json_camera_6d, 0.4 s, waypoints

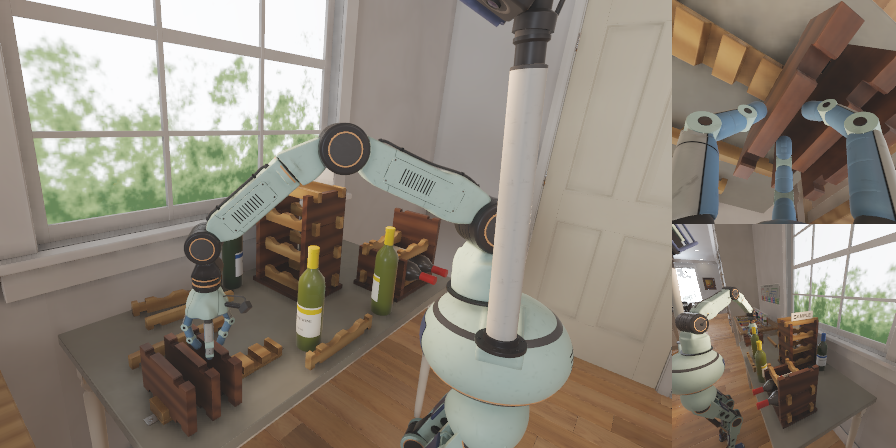R -291 278 865, -7 95 30, -65 19 -74, 40, tips 0 -28 147, 25 15 146, -24 14 147. Base. Camera 663, 7 -95 -30
{"arm": {"position": [-0.291, 0.278, 0.865], "rotation": [0.761, 0.246, -0.601, -0.646, 0.191, -0.739], "gripper": 0.040, "thumb": [0.000, -0.028, 0.147], "index": [0.025, 0.015, 0.146], "middle": [-0.024, 0.014, 0.147]}, "base": [0.000, 0.000, 0.000]}

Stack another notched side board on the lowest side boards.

{"arm": {"position": [-0.292, 0.287, 0.868], "rotation": [0.761, 0.248, -0.600, -0.645, 0.190, -0.740], "gripper": 0.033, "thumb": [0.000, -0.024, 0.147], "index": [0.021, 0.012, 0.147], "middle": [-0.020, 0.011, 0.147]}, "base": [0.000, 0.000, 0.000]}
